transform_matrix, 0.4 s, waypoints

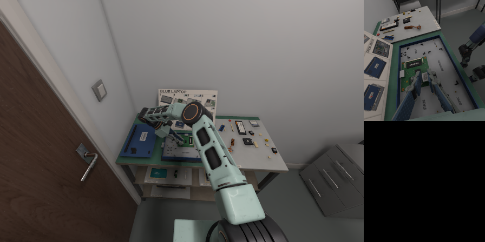R 550 168 66, -2 -68 -74, -100 2 1, 19. Base. Head 2 43. Camera 3 138 752, 73 3 -68, 3 -100 0
matrix: -0.006 -1.000 -0.016 0.550 -0.737 0.015 -0.676 0.168 0.676 0.008 -0.737 0.066; gripper: 0.019
base: 0.000 0.000 0.000
head: 0.035 0.751

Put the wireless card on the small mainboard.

matrix: -0.006 -1.000 -0.015 0.550 -0.743 0.015 -0.669 0.168 0.669 0.008 -0.743 0.055; gripper: 0.015
head: 0.037 0.751
